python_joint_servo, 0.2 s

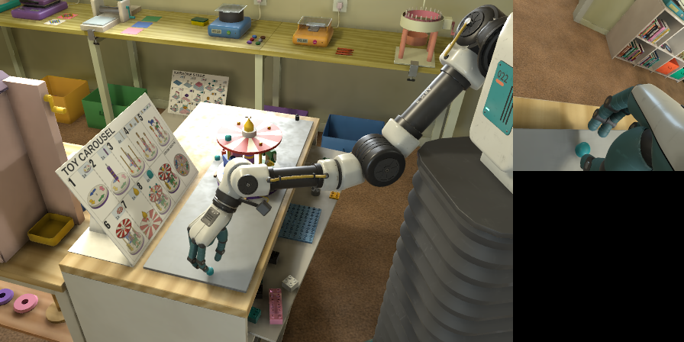R joints 33 -6 60 17 -60 -38, 608 -107 852, 4 2 -100, 82 57 4, 27, tips 15 26 125, 24 68 125, 7 68 126, -10 40 66, -21 39 60. Torso joints 448. Base. Camera 601 655 1652, -11 -81 -58, -99 13 0
arm.servo_j([0.578, -0.112, 1.043, 0.299, -1.045, -0.655])
arm.gripper.move(0.027)
arm.move_thumb(0.015, 0.026, 0.125)
arm.move_index(0.024, 0.068, 0.125)
arm.move_middle(0.007, 0.068, 0.126)
arm.move_ring(-0.010, 0.040, 0.066)
arm.move_little(-0.021, 0.039, 0.060)
torso.move(0.448)
base.move(0.000, 0.000, 0.000)

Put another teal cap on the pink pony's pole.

arm.servo_j([0.583, -0.111, 1.023, 0.303, -1.030, -0.660])
arm.move_ring(-0.010, 0.040, 0.065)
arm.move_little(-0.021, 0.040, 0.060)
